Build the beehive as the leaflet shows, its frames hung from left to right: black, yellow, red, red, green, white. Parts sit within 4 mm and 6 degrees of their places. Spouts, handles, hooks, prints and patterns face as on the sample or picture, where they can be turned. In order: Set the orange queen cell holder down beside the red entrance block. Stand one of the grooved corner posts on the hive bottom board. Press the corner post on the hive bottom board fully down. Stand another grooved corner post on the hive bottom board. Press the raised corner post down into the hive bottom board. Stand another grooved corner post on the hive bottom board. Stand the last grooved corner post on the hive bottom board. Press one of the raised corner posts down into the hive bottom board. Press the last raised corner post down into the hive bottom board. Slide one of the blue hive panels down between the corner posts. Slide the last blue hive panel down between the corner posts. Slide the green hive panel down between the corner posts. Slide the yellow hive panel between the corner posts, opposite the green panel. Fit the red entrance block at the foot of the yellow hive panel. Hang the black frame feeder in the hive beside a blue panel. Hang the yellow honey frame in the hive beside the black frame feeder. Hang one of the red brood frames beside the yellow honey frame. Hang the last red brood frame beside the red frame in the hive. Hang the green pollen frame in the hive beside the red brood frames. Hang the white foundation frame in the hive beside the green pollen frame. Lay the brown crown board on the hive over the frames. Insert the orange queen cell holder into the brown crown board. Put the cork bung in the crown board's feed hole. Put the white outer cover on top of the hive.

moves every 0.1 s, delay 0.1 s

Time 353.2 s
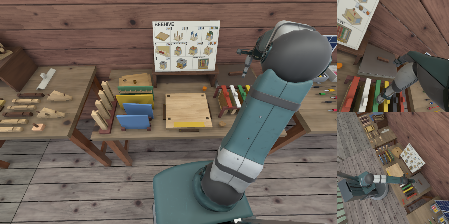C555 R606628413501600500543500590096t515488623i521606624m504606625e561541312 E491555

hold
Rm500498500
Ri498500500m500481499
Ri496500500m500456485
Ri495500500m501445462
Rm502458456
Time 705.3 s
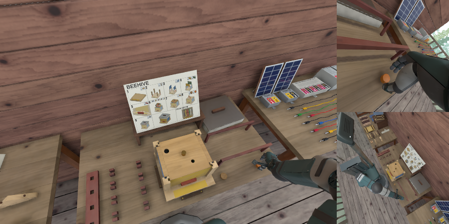C552 R633705320500600500561500579046t515516624i521577625m504577625e593574263 E570553

R500509499
hold
R500500500
R500500500
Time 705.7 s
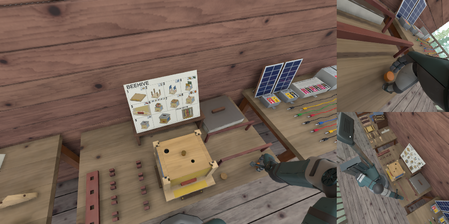C552 R633710320500600500561500579046t515516624i521577625m504577625e595578265 E570553

Rt500506500i500494500m500495500
Rt500513500i500488500m500489500
Ri500488500m500489500
Rt500511500i500487500m500489500
Rt500510500i500494500m500490500
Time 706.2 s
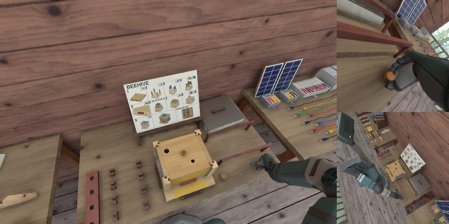C552 R633710320500600500561500579027t515526624i521567626m504568625e595578265 E570553

Rt500503499i499497499m500501500
R500501500500500500500t501511496i499492497m500501499
R500501500t502514495i499490496m500500498
hold
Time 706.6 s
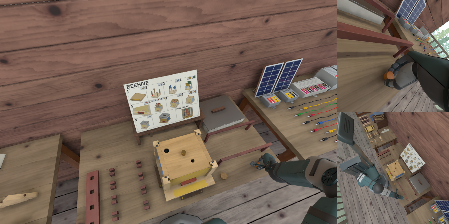C552 R633710320500600500561500579022t515528624i521565626m504565625e595578265 E570553

Rt502515496i499487496m500495499
hold
hold
hold
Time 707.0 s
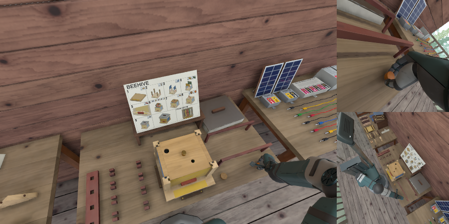C552 R633710320500600500561500579020t515529624i521565626m504563625e595578265 E570553

Rt503515496
hold
hold
Rm500497499
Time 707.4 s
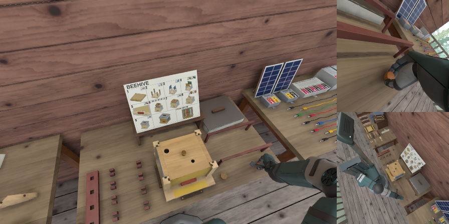C552 R633710320500600500561500579020t516529624i521564626m504563625e595578265 E570553

hold
Rt501515496
hold
hold
